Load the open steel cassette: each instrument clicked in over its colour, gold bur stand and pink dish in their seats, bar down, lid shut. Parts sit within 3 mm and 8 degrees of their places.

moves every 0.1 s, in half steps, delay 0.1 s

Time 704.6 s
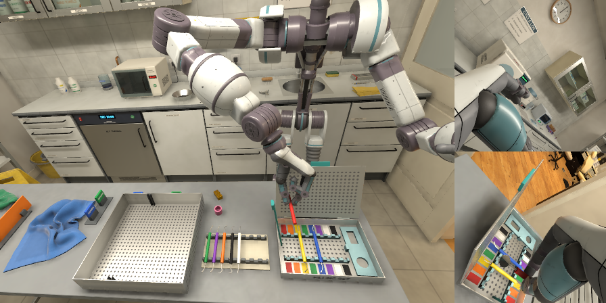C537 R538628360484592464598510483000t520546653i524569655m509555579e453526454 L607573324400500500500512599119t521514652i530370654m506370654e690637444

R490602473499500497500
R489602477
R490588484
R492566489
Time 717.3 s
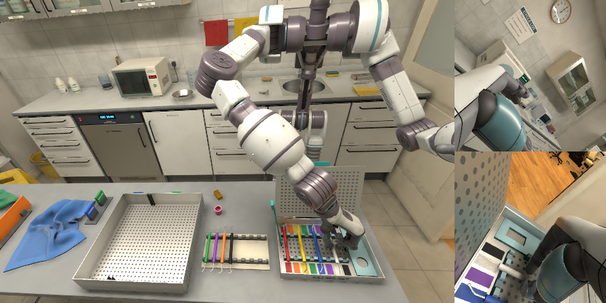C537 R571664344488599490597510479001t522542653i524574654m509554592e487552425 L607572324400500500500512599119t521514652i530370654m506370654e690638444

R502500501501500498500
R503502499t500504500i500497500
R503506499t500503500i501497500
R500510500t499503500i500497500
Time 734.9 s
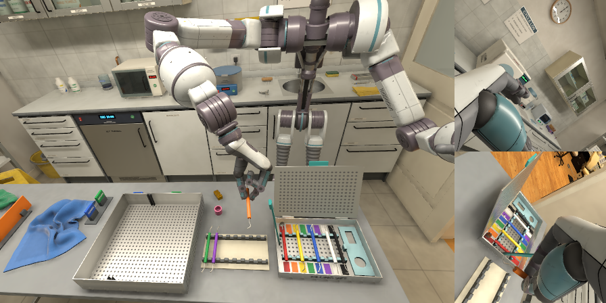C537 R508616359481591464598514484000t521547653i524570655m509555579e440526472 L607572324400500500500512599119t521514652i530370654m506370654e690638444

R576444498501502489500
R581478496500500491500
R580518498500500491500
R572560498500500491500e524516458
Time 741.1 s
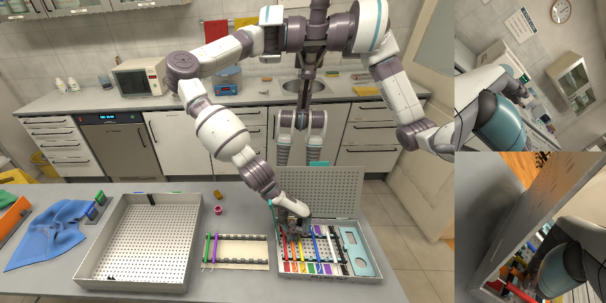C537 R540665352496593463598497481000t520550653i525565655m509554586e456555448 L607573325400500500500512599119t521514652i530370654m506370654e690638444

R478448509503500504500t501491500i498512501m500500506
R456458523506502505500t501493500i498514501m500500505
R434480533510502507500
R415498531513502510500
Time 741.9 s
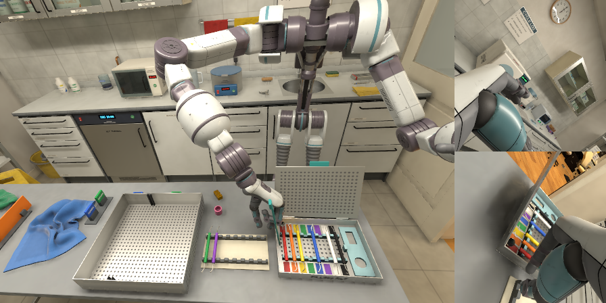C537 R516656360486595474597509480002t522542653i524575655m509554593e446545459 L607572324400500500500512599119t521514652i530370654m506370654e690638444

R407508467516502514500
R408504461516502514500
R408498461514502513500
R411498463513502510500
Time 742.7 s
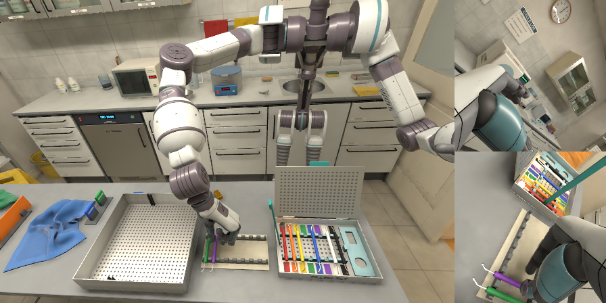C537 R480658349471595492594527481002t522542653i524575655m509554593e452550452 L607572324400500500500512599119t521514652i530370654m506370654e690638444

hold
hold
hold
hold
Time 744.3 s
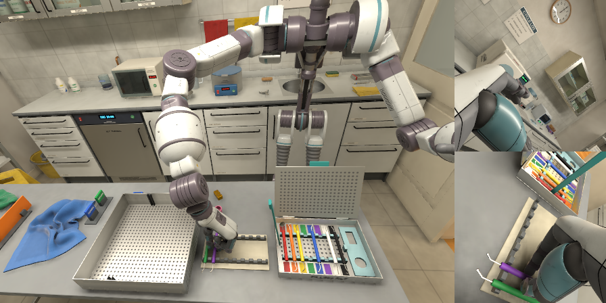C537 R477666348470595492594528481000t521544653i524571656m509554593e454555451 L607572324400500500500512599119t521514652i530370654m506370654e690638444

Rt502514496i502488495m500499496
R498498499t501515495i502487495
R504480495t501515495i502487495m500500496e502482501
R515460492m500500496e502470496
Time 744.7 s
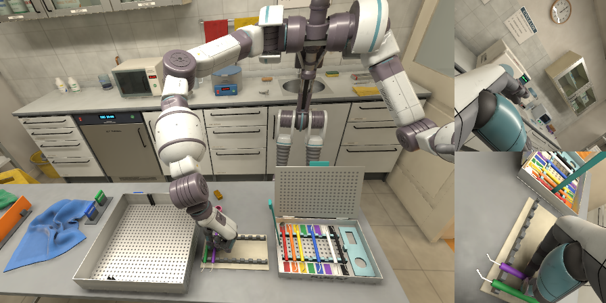C537 R477666348470595492594528481000t522544653i525569655m509553590e454555451 L607573324400500500500512599119t521514652i530370654m506370654e690638444

R540450477499502497500i502486495m500500496e513470486
R564464468t502513496m500500496
R581476454500500496500
R588486449501500494500m500500496
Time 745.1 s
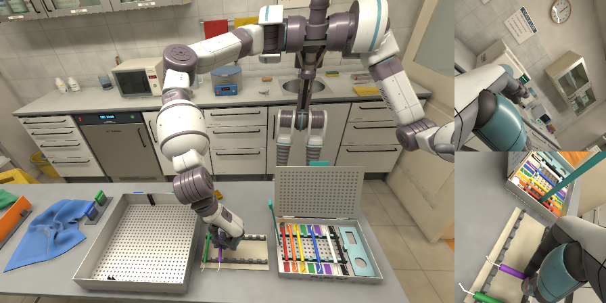C537 R485658344471595492594527480000t521545653i524569655m509554585e456550447 L607572324400500500500512599119t521514652i530370654m506370654e690638444

R589498447501500494500
R588492444499500493500t503513496m500501497
R586486443497500492500
R587486446497502492500
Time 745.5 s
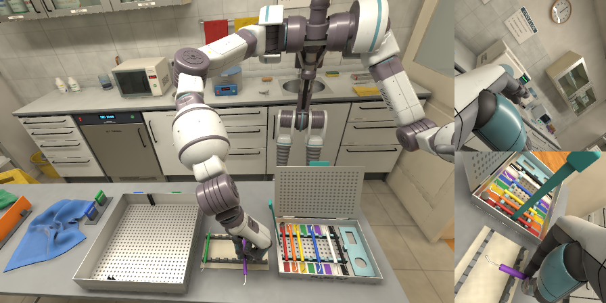C537 R503656333475597492595523480000t521545653i524569655m509554581e468552437 L607572324400500500500512599119t521514652i530370654m506370654e690638444

R590486454498502495500m500501498
R593484462498500495500
R595490487499500493500
R593500517499500493500
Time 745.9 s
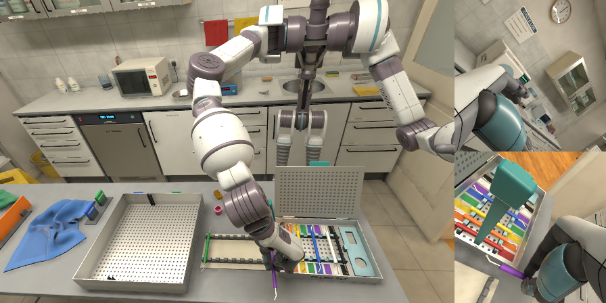C537 R520653324479597492596519479000t521545653i524569655m509555579e480554429 L607572324400500500500512599119t521514652i530370654m506370654e690638444

R589506542497500492500
R585504555497500492500e485474508
R584506561499500493500e489474506
R585508560501500494500
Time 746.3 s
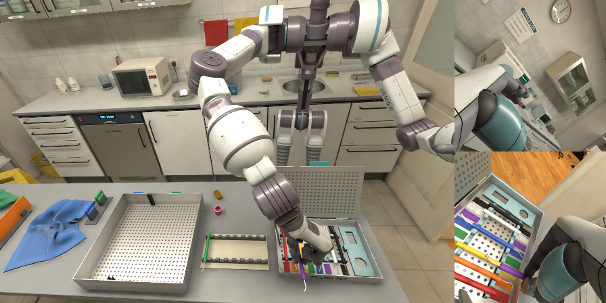C537 R542653329485598490597513479000t521545653i524569655m509556578e480551429 L607572324400500500500512599119t521514652i530370654m506370654e690638444

R585518555
R578524550
R556530535
R533536520
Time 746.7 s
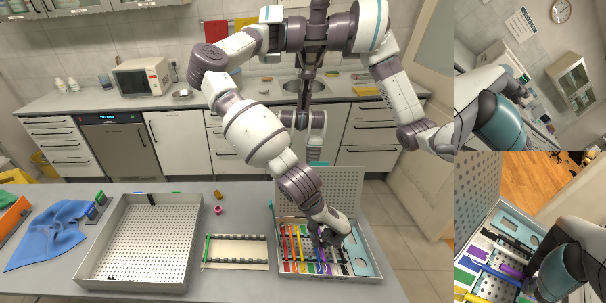C537 R560656341487599491597511479000t521545653i524569655m509556578e482547428 L607572324400500500500512599119t521514652i530370654m506370654e690638444

R512528508
hold
hold
hold
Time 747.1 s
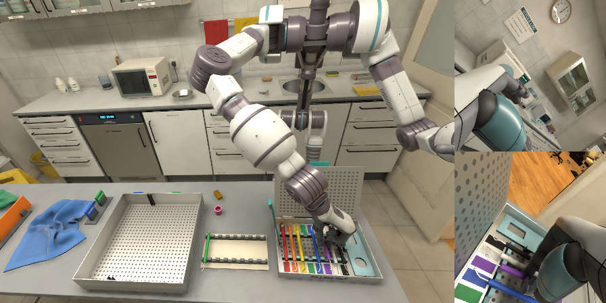C537 R564662344487599491597511479000t521545653i524569655m509556578e484549426 L607573324400500500500512599119t521514652i530370654m506370654e690638444

R501502503
hold
R500502500500502500500t503511497i502489496
R501506503500506500500t502509498i501491497
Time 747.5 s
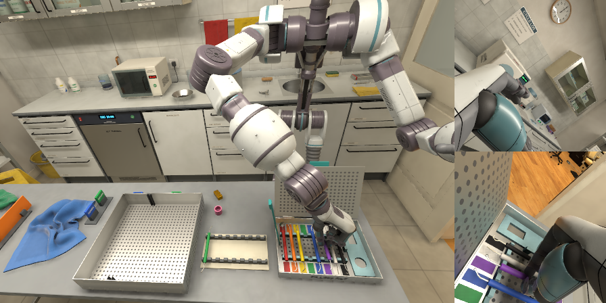C537 R564661344487599491597511479000t521545653i524569655m509556578e484549427 L607572324400500500500512599119t521514652i530370654m506370654e690638444

R503510504500506500500t502507498i501492498
R501512503t502507498i501493498
R500510500500502500500t501503499i501496499
R500506500t499500500i500499500
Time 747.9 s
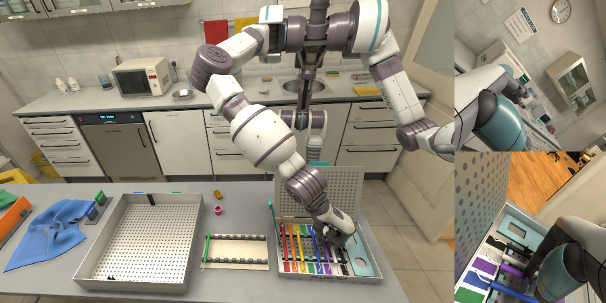C537 R564663344487599491596511476000t522545653i524569655m509556578e484548426 L607572324400500500500512599119t521514652i530370654m506370654e690638444

Rt500499500i500500499
Ri500501499
Rt500499500
Ri500502500
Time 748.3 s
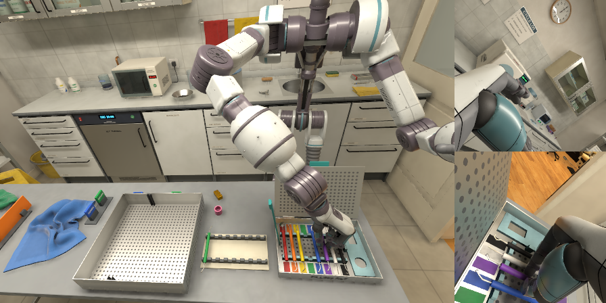C537 R564664344487599491596511475000t521543653i524570655m509556578e484549426 L607572324400500500500512599119t521514652i530370654m506370654e690637444

Rt500496500i499504500
Ri499505500m500499505
Rt500498500i499506500m500499506
Ri499506501
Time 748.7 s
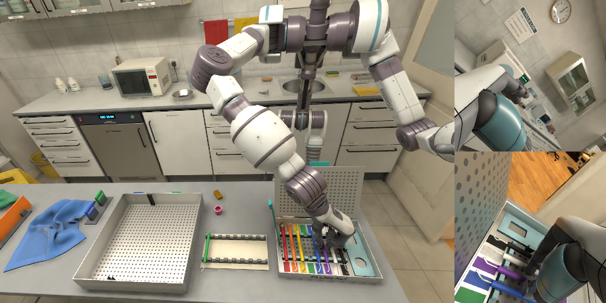C537 R564664344487599491596511475003t521540653i524572654m509555579e484549426 L607572324400500500500512599119t521514652i530370654m506370654e690638444

hold
Ri499506502
R503500499
R503498499i499506502
R503496499i499507501
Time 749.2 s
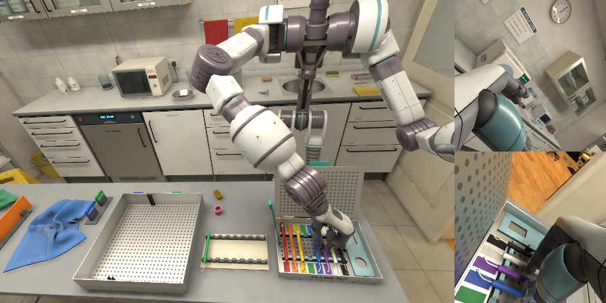C537 R564664345487599491596511475004t521540653i524574654m509555584e484549426 L607572324400500500500512599119t521514652i530370654m506370654e690638444

hold
hold
hold
hold
R500500500500496500500t500504500i500499501m499500509
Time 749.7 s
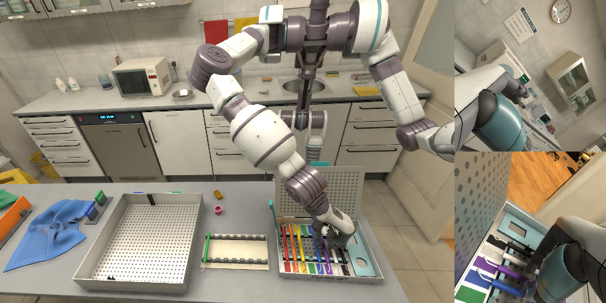C537 R564663344487599491596511475005t521540653i524577655m509555584e484548426 L607572324400500500500512599119t521514652i530370654m506370654e690638444

R500498500500494500500t500505500i500496500
Rt500505500i500495500
Rt500505500i501493500m500500502
R500502500t500504500
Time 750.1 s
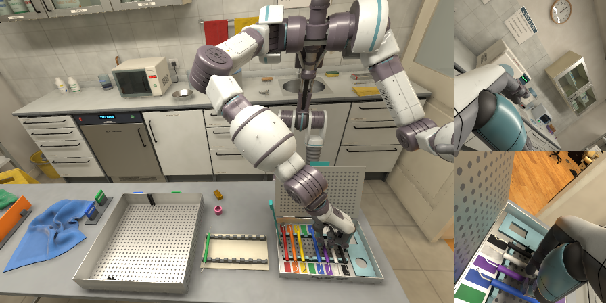C537 R564663344487599491597511478000t521545653i524573655m508555593e484549426 L607573324400500500500512599119t521514652i530370654m506370654e690638444

R503504499t500504500i501494500
Rt500504500i501494500
R503504499t500501499i500497499
R503504499t500506498i501493498m500500498
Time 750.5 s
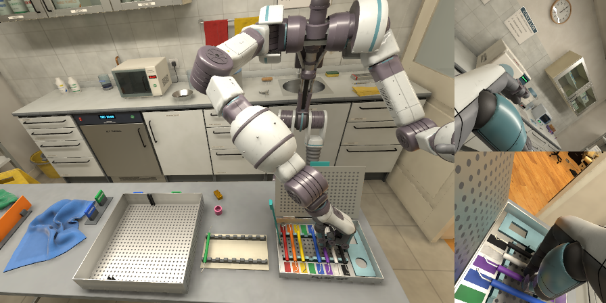C537 R564663344487599491597511478000t521549653i525568656m508554593e484549426 L607572324400500500500512599119t521514652i530370654m506370654e690638444

R502508501t501512496i502488496m500499496
R500512500t501505499i501495499
R500518500t500503499i500497499m500500496
R500518500t501504499i501496499m501500496
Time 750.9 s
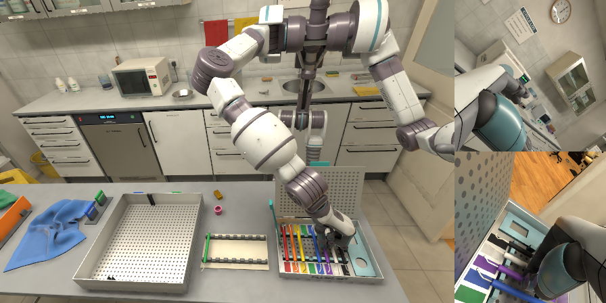C537 R565665344487599491597511478000t521551653i525564655m508554590e485550426 L607572324400500500500512599119t521514652i530370654m506370654e690637444

R497522501t501505499i501496499
Rm500501498
hold
R497522501
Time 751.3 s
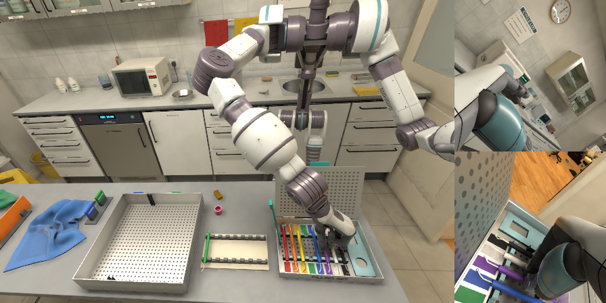C537 R565665344487599491597510477000t521550653i526563655m509554586e485551426 L607573325400500500500512599119t521514652i530370654m506370654e689637444

hold
R497518501t501504499
R497504501t500501500i500499500
R496484500t500499500i500501500
R487462505
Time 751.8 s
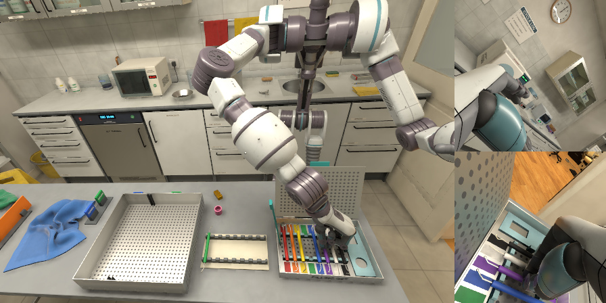C537 R565665344487599491597511477000t520550653i526564655m508555585e485551426 L607573324400500500500512599119t521514652i530370654m506370654e690638444

R470448512t501498500i500504500m500500502
R443460528499500502500t501496500i498513502m500500504
R418486543502500505500t502494500i498515502m500500505
R405500548501498507500t502496500i498513501m500500505
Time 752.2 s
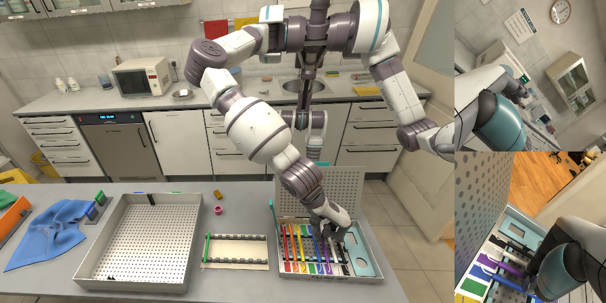C537 R559657347486599490597511478000t520546653i526564655m508555587e478543430 L607572324400500500500512599119t521514652i530370654m506370654e690637444

R401502546501498507500
R398500543502498510500t500499500i499505499
R399496541502498510500i500500499m500500501
R396496533502498510500
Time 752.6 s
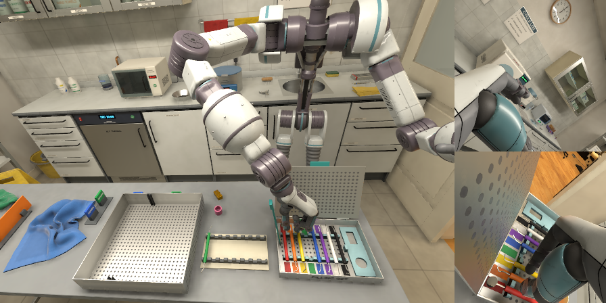C537 R538657357481598490596517479002t522542653i524576656m508555592e465539440 L607572324400500500500512599119t521514652i530370654m506370654e690638444

R393502525502500510500e450504550
R391508511502500510500e454522547
R391510497502498510500e463522536
R391510487501498512500e477516525
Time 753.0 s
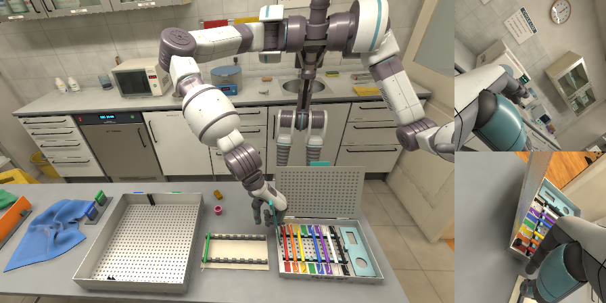C537 R515656362475596490595523480002t521542653i524575655m508555593e454539450 L607572324400500500500512599119t521514652i530370654m506370654e690637444

R394504477501498512500e486512516
R396494467499500511500e494508508
R397500465500500509500
R401502458501500507500
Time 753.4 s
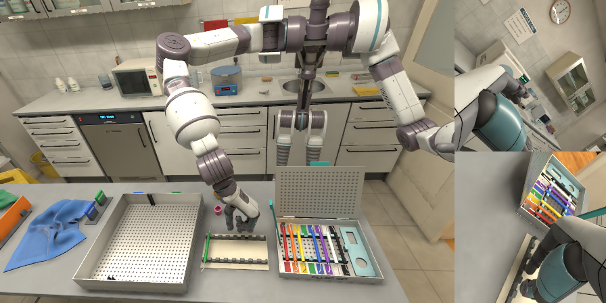C537 R492657357468594490594530481002t521542653i524575655m508555593e450542455 L607572324400500500500512599119t521514652i530370654m506370654e690637444

R408506457501500507500
R432526470
R460532481
R484524492
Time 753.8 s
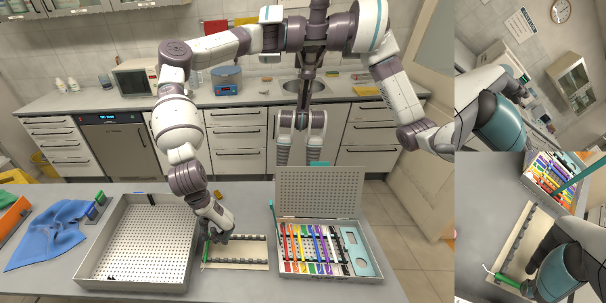C537 R473658350465593491592533481002t521542653i524575655m508555593e451548453 L607572324400500500500512599119t521514652i530370654m506370654e690637444

R497508496
hold
hold
hold
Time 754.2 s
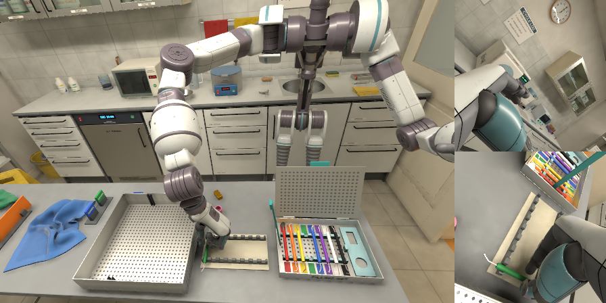C537 R471661348464593491592534481002t521542653i524575655m508555593e452550452 L607572324400500500500512599119t521514652i530370654m506370654e690637444

hold
hold
hold
hold
R500508500
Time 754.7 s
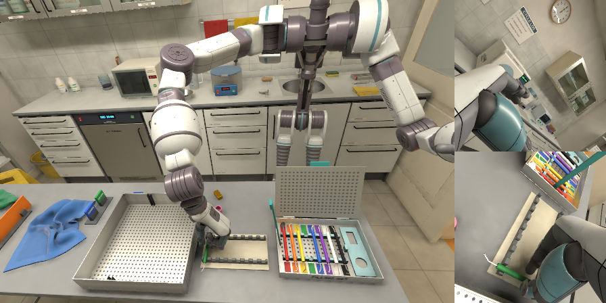C537 R471662348464593491592534481002t521542653i524575655m508555593e452550452 L607572324400500500500512599119t521514652i530370654m506370654e690637444

R498516499
R500520500
R500518500
R500512500
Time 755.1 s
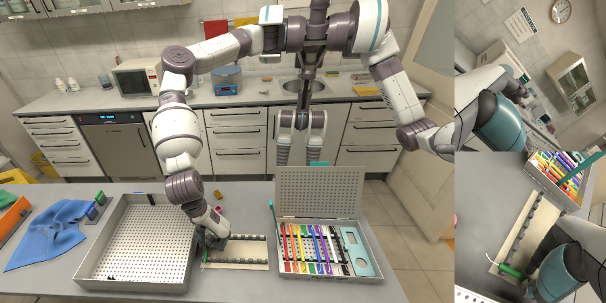C537 R471665348464593491592534481002t521542653i524575655m508555593e453552451 L607573324400500500500512599119t521514652i530370654m506370654e690638444

R499510502t500502500i500497500
R497504501t500506500i501494500
R496504500i501494500
Rt500500499i501493500
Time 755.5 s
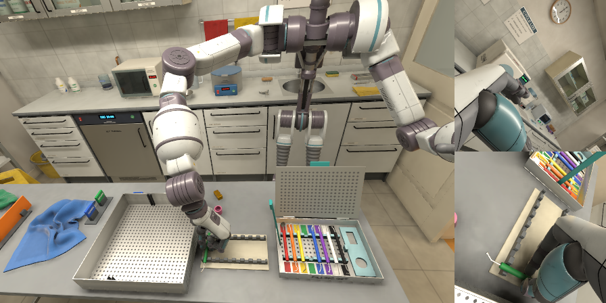C537 R471666349464593491592534481000t521544654i524571656m508555593e453553451 L607572324400500500500512599119t521514652i530370654m506370654e690637444

Rt500503498i500495498
Rt501509497i501491496m500500497
R497502501t502516496i502488495m500499496
R500496500t502517495i502487495
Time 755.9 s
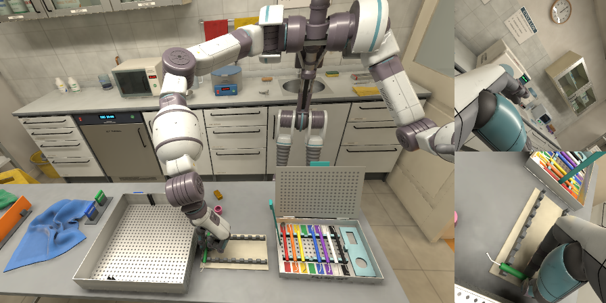C537 R471666349464593491592534481000t521544653i524569655m508555591e453553451 L607573324400500500500512599119t521514652i530370654m506370654e690638444

R508478497t502515495m500500496
R520458490m500500496
R549452475498500499500t502513496m500500496
R580464462m500500496
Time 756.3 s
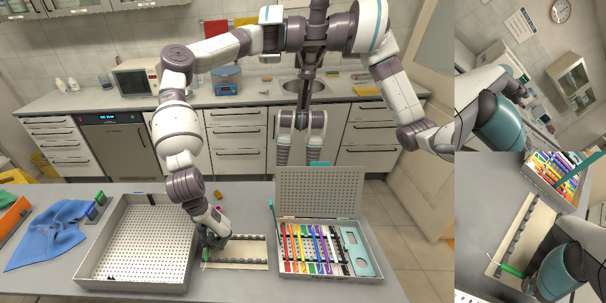C537 R473660347464593490592534481000t521546653i524569655m508554586e453550451 L607572324400500500500512599119t521514652i530370654m506370654e690638444

R597482453501500498500e548488450
R602492446499500497500m500500496e558496443
R603496445500500496500
R600494447500500496500m500501497
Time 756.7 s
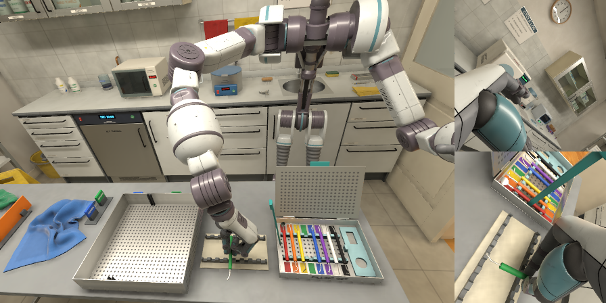C537 R494657337465593490593532481000t521546653i524569655m509554582e462548442 L607573324400500500500512599119t521514652i530370654m506370654e690638444

R599492449500502496500
R599490449
R603486451497500496500
R603486460497500496500
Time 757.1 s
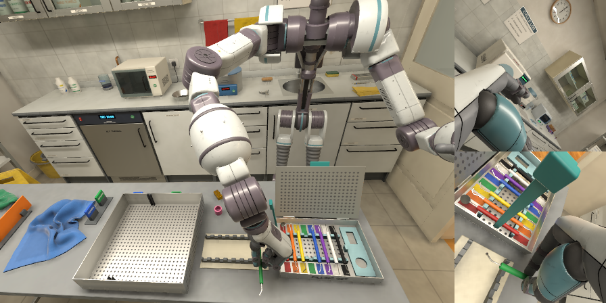C537 R515655326468594491593530480000t521546653i524569655m509555580e476550431 L607572324400500500500512599119t521514652i530370654m506370654e690637444

R597494490
R589500522499500497500
R582504556498500495500
R577506576e482458509
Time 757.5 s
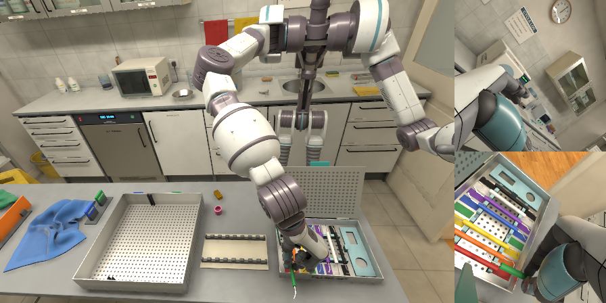C537 R535654326470595490594528480000t521546653i524569655m509555580e485549426 L607573324400500500500512599119t521514652i530370654m506370654e690637444

R574514583
R571520580501500498500
R552536558
R531540532
